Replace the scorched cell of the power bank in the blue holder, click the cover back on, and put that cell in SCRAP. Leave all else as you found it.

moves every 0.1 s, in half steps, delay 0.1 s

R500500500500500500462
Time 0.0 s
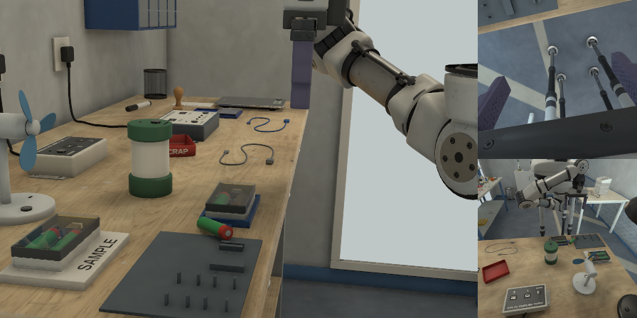C515 R518526417500600500512500599110e537510494

R492504508500508500500e517496508
R482512522500520500500e547486519
R470526538500540500500e588466527
R462540548500562500500e599464526
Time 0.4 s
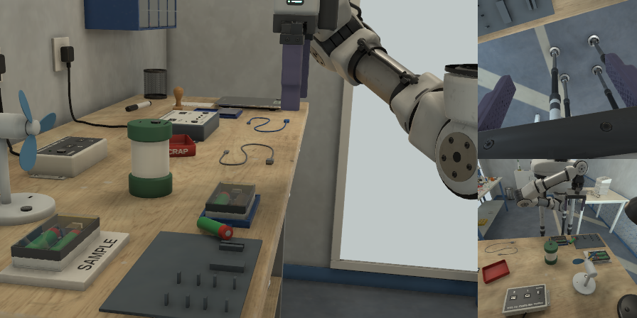C515 R516528420500600500521500598091e541509495

R459546550500576502500e582478520
R463544543500582502500e563484513
R468542538500584502500e545492509
R473540535500586500500e536492505
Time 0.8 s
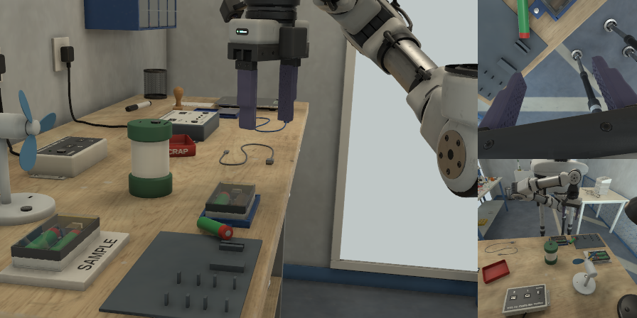C515 R508538430500600500574500568072e560503500

R474542533500586500500
R471544536500584502500
R468548538500578502500e512516509
R467552542500570500500e503526513
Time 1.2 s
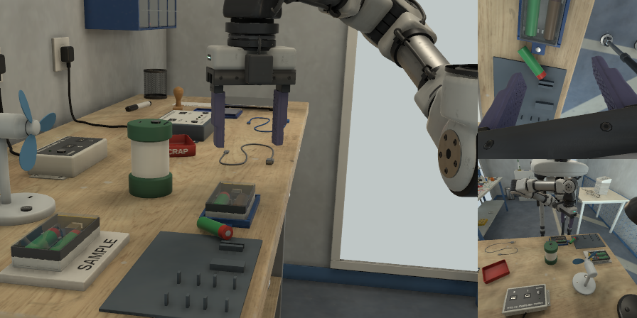C515 R502547437500600500599500515072e565503500

R469546536500554500500e502518509
R476532529502536500500
R488518518501520502500
R494508509
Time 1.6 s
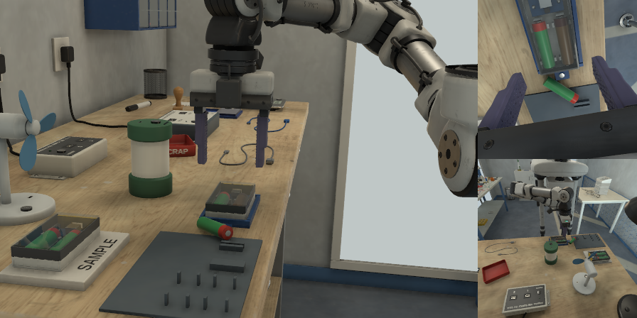C515 R497554443500600500599500486072e566505501

hold
hold
R501502502
R505518515
R507536530
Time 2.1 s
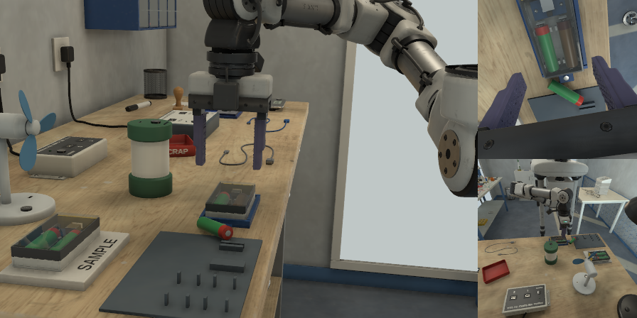C515 R497555444500600500599501485072e567506502

R505552532
R503558523
R502550511
R501534502
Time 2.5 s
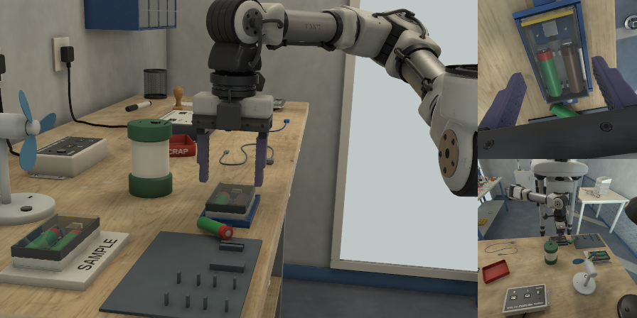C515 R498564449500600500599500485072e570511504

R500516500
R500508500
hold
hold
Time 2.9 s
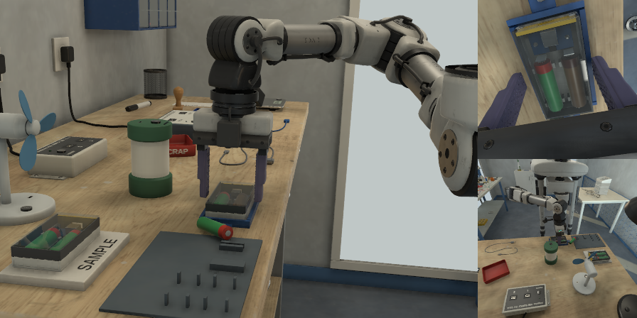C515 R498569450500600500599500485072e570513505

R500500500500500500475
hold
hold
hold
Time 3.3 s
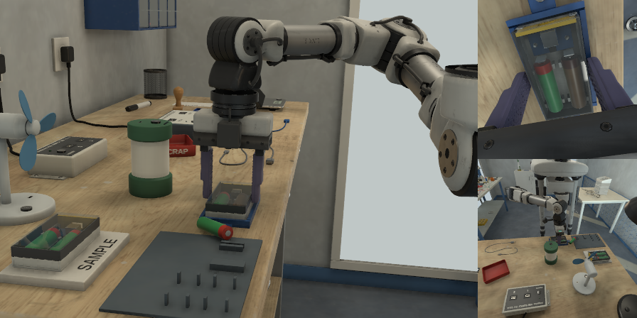C515 R498569450500600500599500485058e570513505

hold
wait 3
R494498501
R489498502
R487498501500500500500
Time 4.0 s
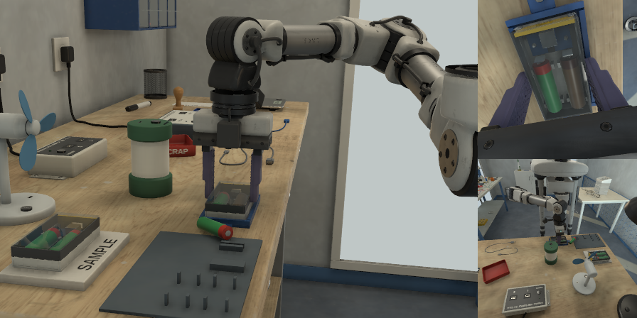C515 R498569450501600500599499485057e569513505

R487496501
R487494501
hold
R487494501
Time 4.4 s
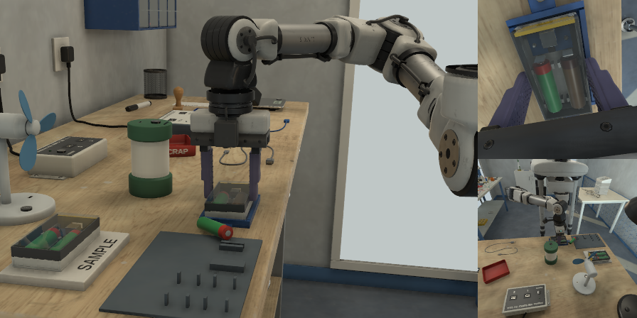C515 R498568450503600500599497485058e568513505

R489494502
R491494502
R496494501
R500496500
R504496499
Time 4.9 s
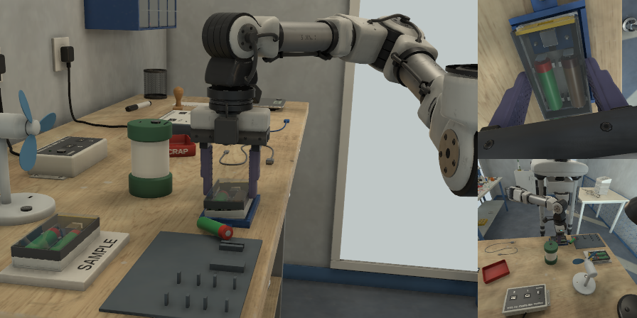C515 R498567450501600500599499486057e569512505

hold
hold
hold
R500480500
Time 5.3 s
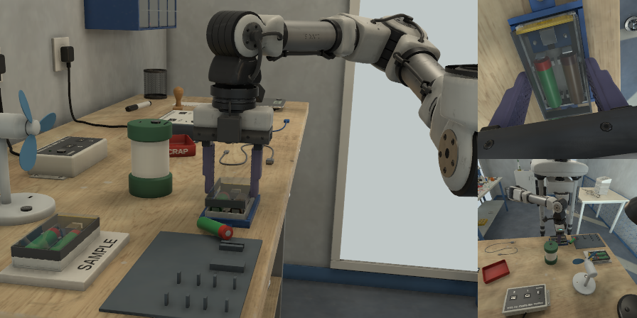C515 R498567449500600500599500485057e570512505

R502460507
R506454536
R508462568
R511478591
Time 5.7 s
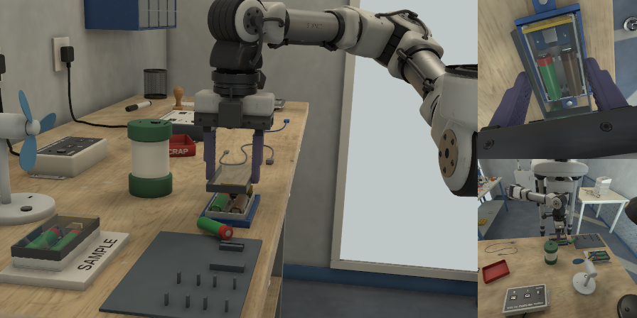C515 R499560454500600500599500485057e575511505

R513496600
R513512602
R511522599
R512534587e544524504
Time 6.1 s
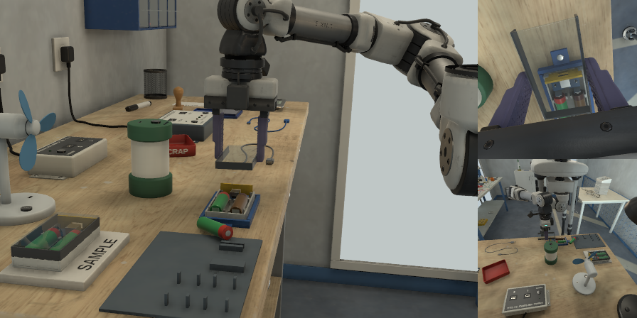C515 R502559474500600500599500485057e585517507

R509542572e534526504
R505548547
R503550521
R501540506
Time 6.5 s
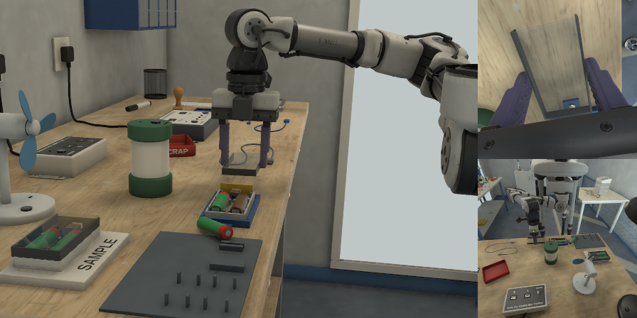C515 R503568487500600500599500485057e590523508

R500526500
R500512500
R500506500500500500514
R500502500500500500510
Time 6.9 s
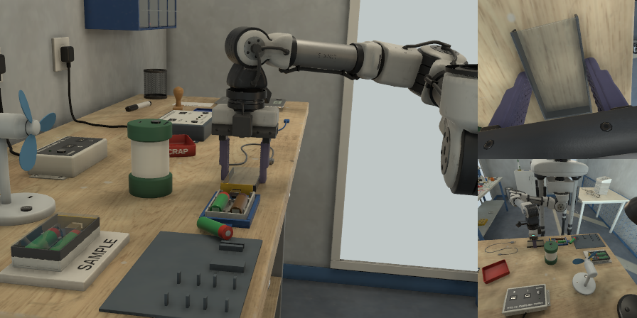C515 R503573487500600500599500485057e591524508

hold
hold
hold
hold
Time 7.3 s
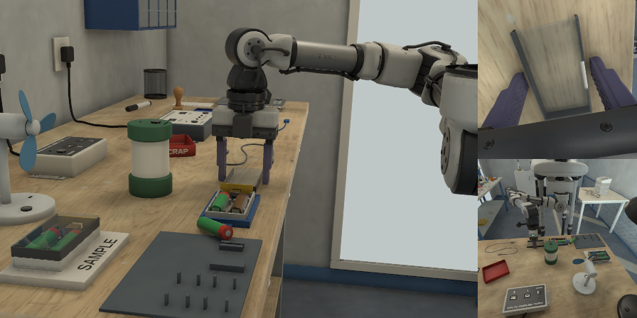C515 R503573487500600500599500485067e591524508

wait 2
R500478500
R499454494500506500500
R497438470500530500500
R495438443500558500500
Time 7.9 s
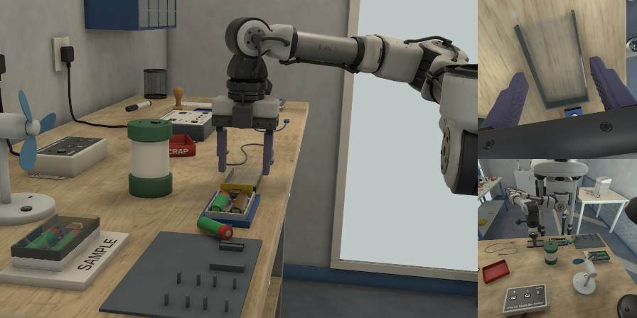C515 R503566485500600500597500477067e590520507

R495450427500578500500
R495468425500586500500
R495482429498590501500e481450483
R496490433498592501500e476472490
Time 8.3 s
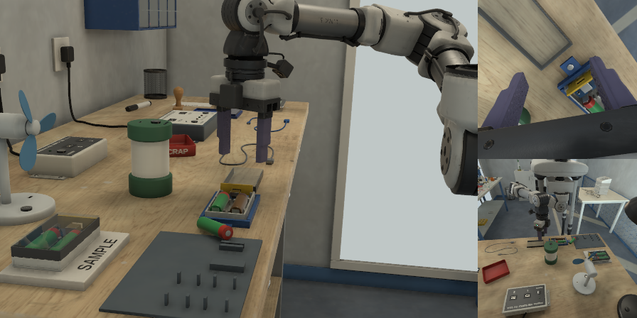C515 R502558472500600501574500433067e586510504

R496494431498592500500e465494500
R495496427498590500500e454508503
R494500422500584500500e451502500
R496506423500574500500e447500498
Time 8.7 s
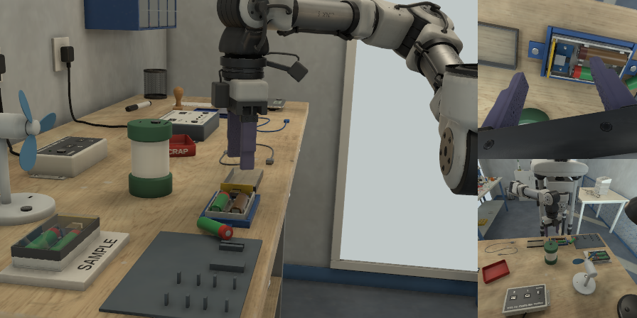C515 R501557456500600500513500401067e577507503

R497510436500552500500e451504498
R497512454498532500500e465506500
R497508477498516500500
hold
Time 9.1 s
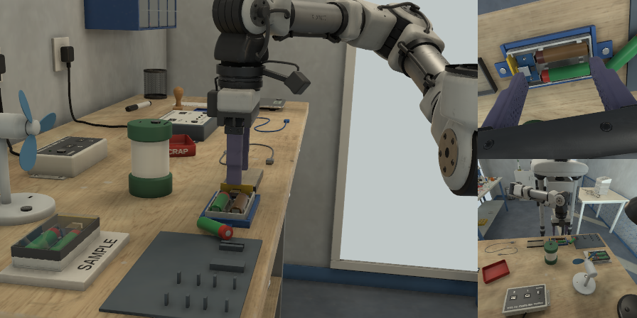C515 R500559446500600500486500401067e570507503

hold
hold
R505516497
R507532496
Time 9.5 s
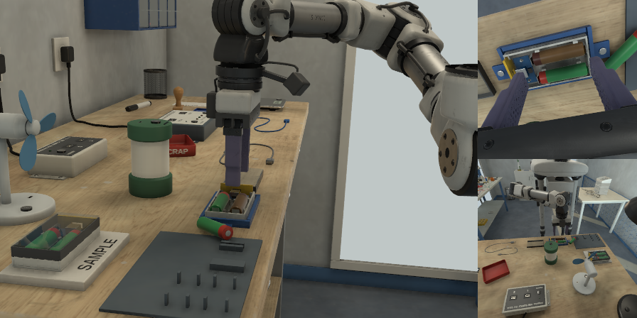C515 R501560445500600500485500401067e570507503

R507540496
R502536499
R502528500
R500518500
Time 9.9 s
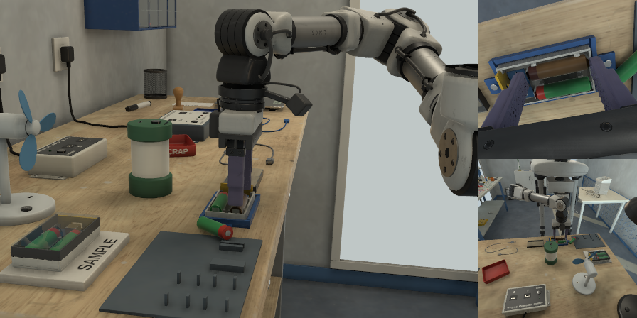C515 R502567445500600500485500401067e570509504

R500510500
R500510500
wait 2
R500510500500500500486
hold
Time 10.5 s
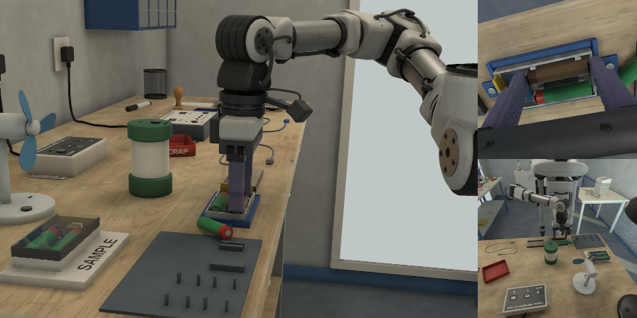C515 R502568445500600500485500401067e570510504

hold
hold
hold
R500508500498500500500
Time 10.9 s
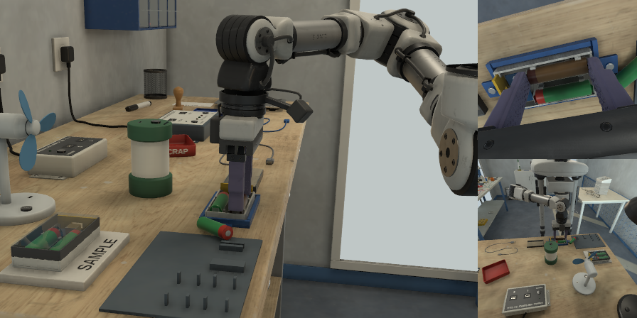C515 R502568445499600500485500401064e570510504

R500506500494500499500
R500504500487500501500
R500502502481500502500
R500500502479500503500
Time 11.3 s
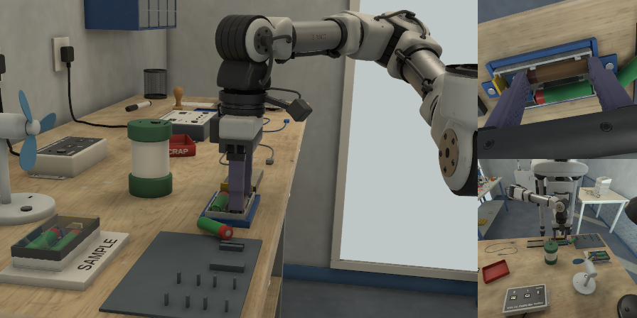C515 R502568445499600496485496401064e572513505

R500500502479500503500
R500500500479500503500
R500500500479500503500
R500500500481500502500
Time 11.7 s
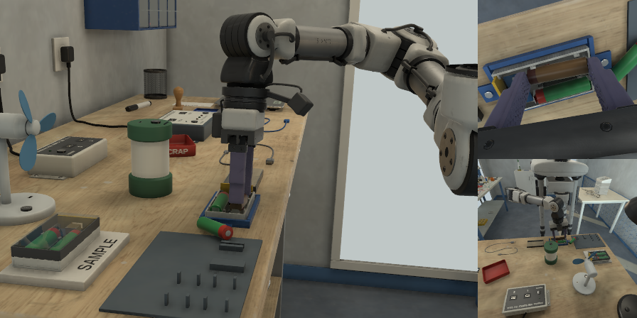C515 R502567445498599485486485402064e576517507

R500500502485500503500
R500496500
R500488500500500500500
R499480498515500497500
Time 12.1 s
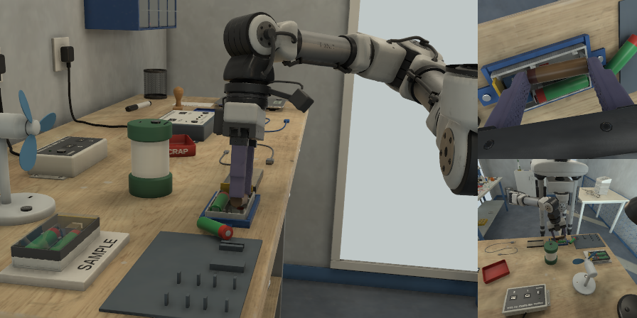C515 R502566445496597475486475404063e579522508

R499476498528500494500
R501478496534500494500
R500484498532500495500
R500490500521500499500
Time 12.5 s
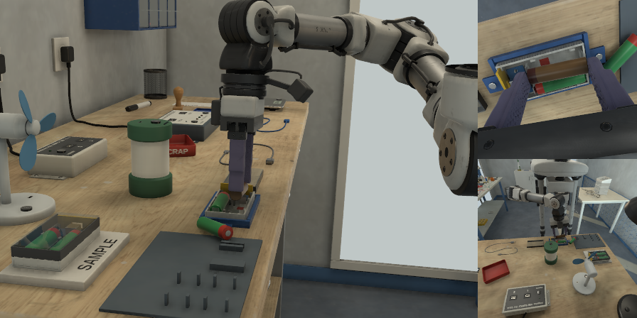C515 R502562445499600491485491401063e573511505

hold
hold
hold
R495484488
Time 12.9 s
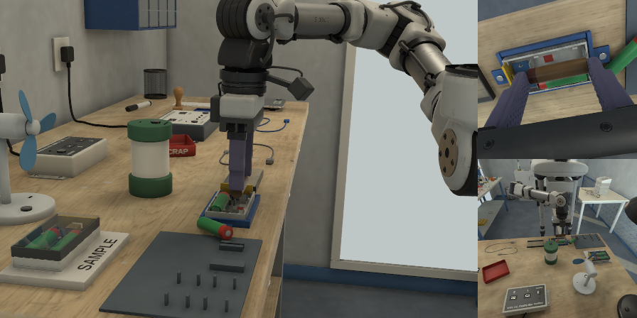C515 R502560445499600500485500401063e571506503

R486468472e462504497
R472466444e422508490
R460478420e399498476
R451490404e379502465
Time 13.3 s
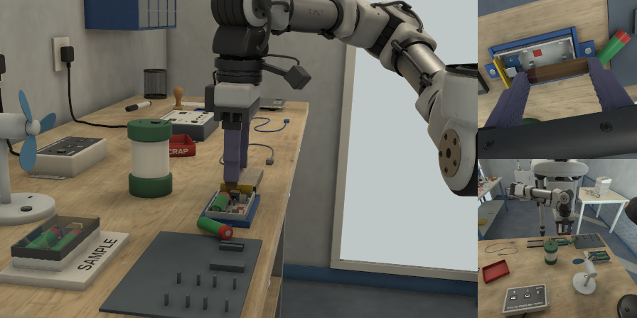C515 R499556439499600500485500401063e563507502

R448502399e381504457
R448514399498500500500
R451524406e398508445
R458534418e406532453
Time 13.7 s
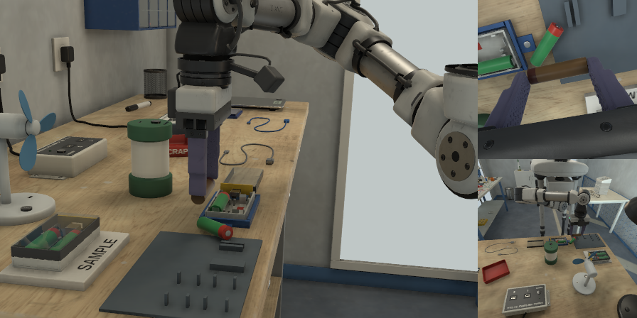C515 R488556419500600500485500401063e539506493

R466546434e424538463
R478550462
R491548486
R499536498
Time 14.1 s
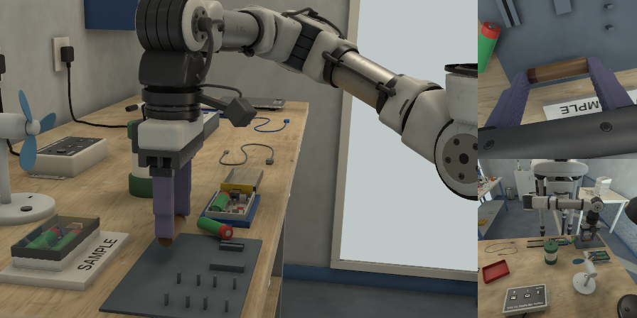C515 R481565405500600500485500401063e523513485

R500522502
R500510500
R502504500
hold
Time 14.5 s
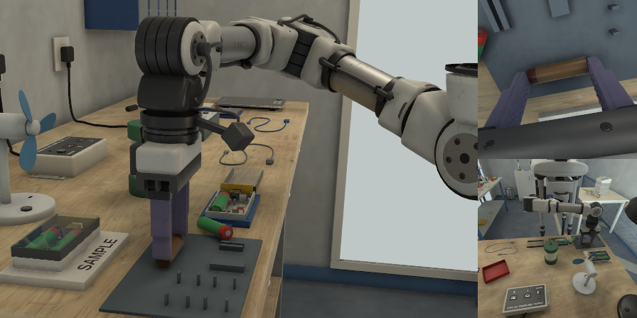C515 R481569405500600500485500401063e523513485

hold
R500500500500500500500
hold
hold
hold
R500500500500500500514
R500500500500500500511
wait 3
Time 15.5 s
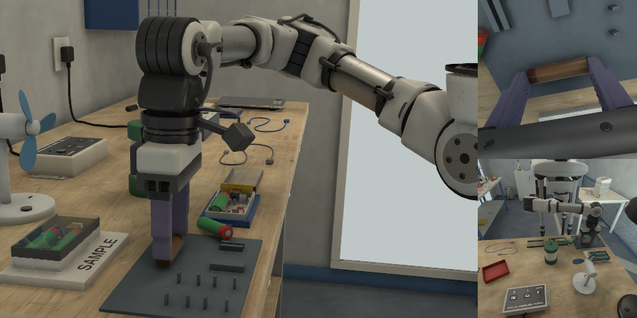C515 R481569405500600500485500401076e523513485

hold
R500494500
R501480502500496500500
R507466512498486500500
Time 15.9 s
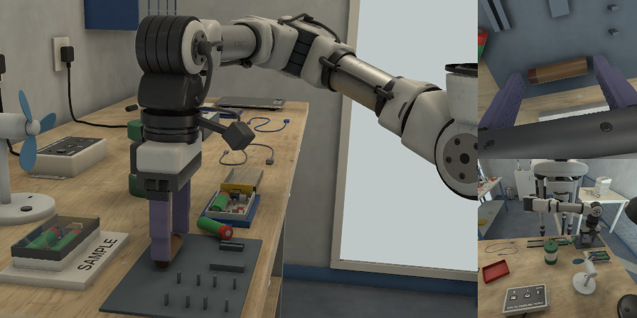C515 R481568405500600500486500401074e523513485

R519462533495464497500
R527468552493444496500
R530478556493432496500
R528488554492430498500
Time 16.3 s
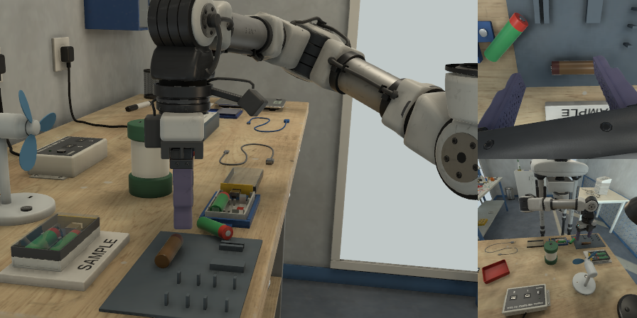C515 R486561414502600496520496402074e531517492

R528494554490434498500e553520537
R527496552492446498500e554512533
R521496542496464499500e544500523
R514500526498480500500e532496514
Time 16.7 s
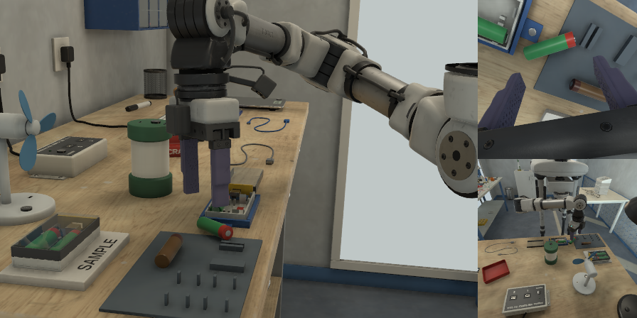C515 R491560424505600492555490417074e541521499

R507500514e517492506
Re506496501
hold
hold
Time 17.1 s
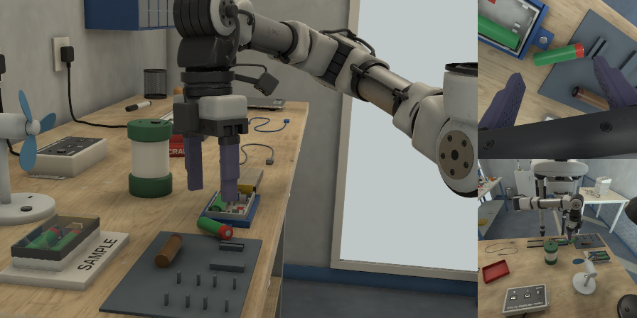C515 R492560426506600492558490419074e543520500

R503518497
R508536494
R507544496
R504538499
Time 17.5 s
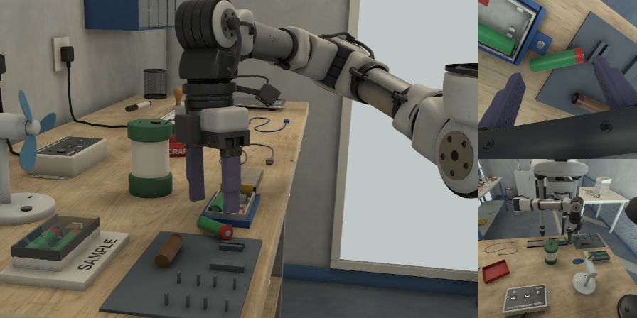C515 R493564425506600492558490419074e543521500

R502528500
R500518500
R500510500
hold
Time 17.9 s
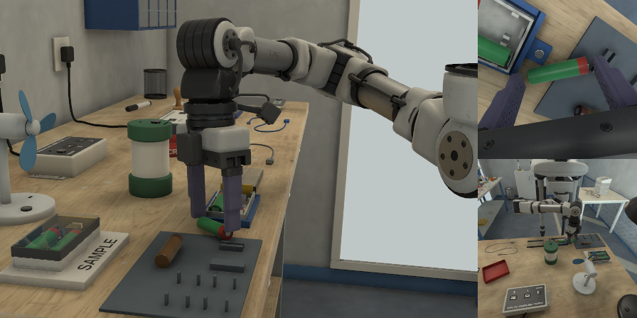C515 R493570425506600492558490419074e544524501

R500500500
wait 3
R500498500500500500479
hold
hold
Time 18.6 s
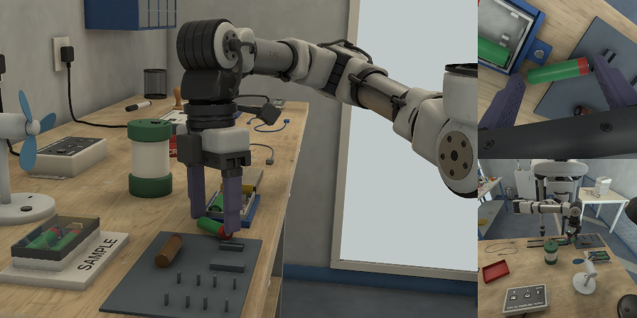C515 R493569425506600492558490419071e544524501

hold
hold
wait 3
R500478500500498500500
R500456502500492500500
